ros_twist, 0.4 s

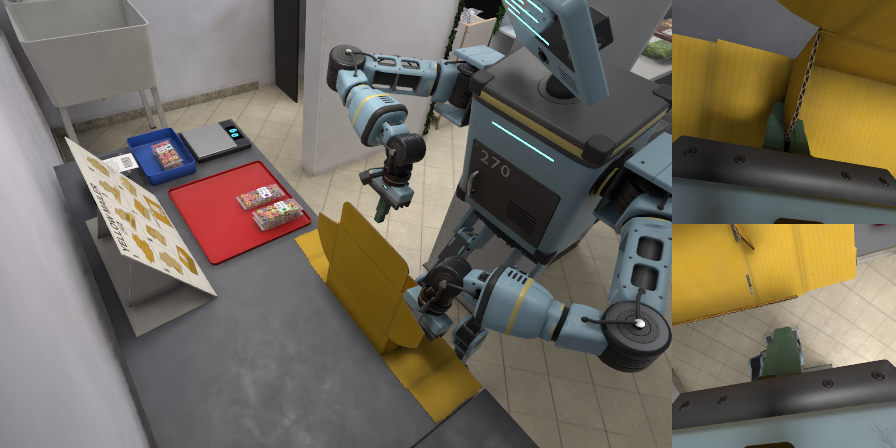R 381 -150 973, 17 0 -99, -2 -100 0, 0. L 513 125 878, 35 -1 -94, -3 -100 0, 3. Base. Camera 972 370 1734, -45 -53 -72, -81 58 9

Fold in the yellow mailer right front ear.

right_twist: {linear: {x: -0.003, y: 0.009, z: -0.136}, angular: {x: -0.01, y: -0.36, z: -0.02}}
right_gripper: {position: 0.000}
left_twist: {linear: {x: 0.000, y: 0.001, z: -0.004}, angular: {x: 0.00, y: -0.01, z: -0.01}}
left_gripper: {position: 0.000}
cmd_vel: {linear: {x: 0.000, y: 0.000}, angular: {z: 0.000}}
